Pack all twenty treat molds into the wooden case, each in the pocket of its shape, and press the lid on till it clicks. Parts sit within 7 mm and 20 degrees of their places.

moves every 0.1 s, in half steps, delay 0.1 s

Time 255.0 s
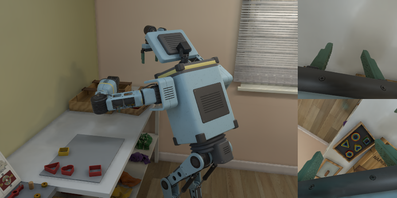C520 R502609739499600500422499437110e565591765 L439687695500600500401500517061e431644622

L445502406498494501500
L445500406500494500500
L446498408500492500500
L446500408500492500500
L445500406500494500500
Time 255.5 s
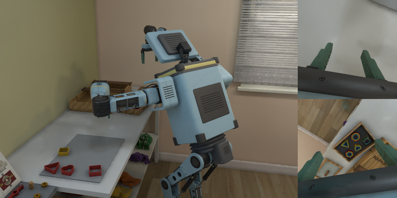C520 R502609738499600500422499437110e565591765 L425687669500600500400500510061e438637596

L445500406500494500500
L446500408500492500500
L448500408498492501500
L446500408498494501500
L446500408500494500500e532480464
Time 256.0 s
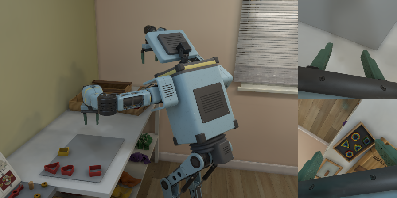C520 R502609739499600500422499437110e565591765 L410687643500600500400500503061e449628578

L445500406500492500500e531488466
L446500408500492500500
L448500408498494501500
L447502406498494501500
L446506408501492502500
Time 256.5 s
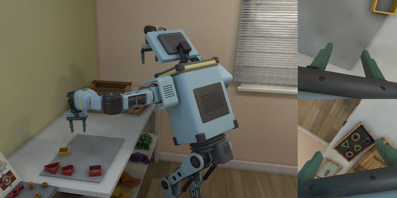C520 R502609739499600500422499437110e565590765 L396687617501600500400501497061e456624571

L447512410501492502500
L451518415498492501500
L458530425498494501500
L470536449498494501500
L485534473
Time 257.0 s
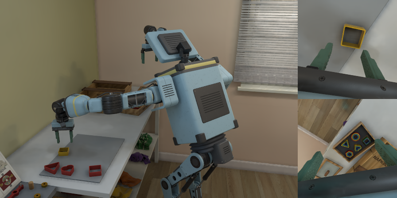C520 R502609739499600500422499437110e565590765 L383692594500600500400500490061e456624571

L494524489
hold
L500502500500498500500
hold
hold
